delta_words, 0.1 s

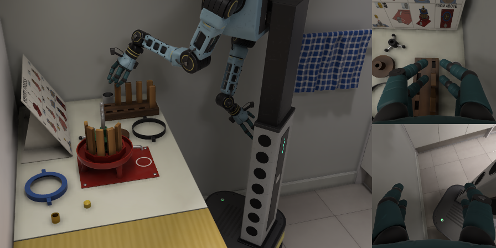R 358 1157 1885, 68 72 16, 10 13 -99, 112, tips 19 -66 131, 19 66 131, -19 66 131, -19 -66 131. L -285 883 1790, -55 82 -17, -30 0 96, 21, tips 19 19 131, 19 -19 131, -19 -19 131, -19 19 131. Base. Camera 1857, 2 52 85, 100 -3 0

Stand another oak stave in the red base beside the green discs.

R right 0 tipaway 0r500500500 L down 6 tipaway 0t500501500i500500500m500500500r500500501 B500500500
